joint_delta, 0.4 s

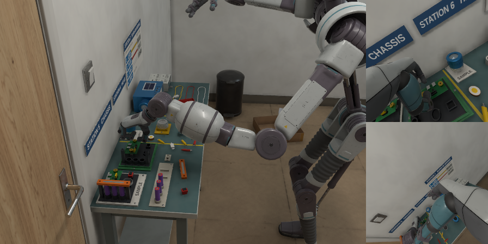R joints 105 36 -60 133 -126 100 -25, 603 25 1373, 46 73 -51, 70 -65 -30, 119, tips 21 -14 152, 30 130 154, 6 130 155. L joints 51 24 -18 81 28 -65 12, 869 274 870, 8 -8 -99, -100 6 -8, 14, tips 24 -34 133, 26 -82 135, 9 -55 93. Torso joints 517. Base. Camera 504 1614 1807, 10 -85 -52, -99 -11 -1

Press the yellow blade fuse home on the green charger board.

L541528478439672504281501t500500500i500500500m500500500
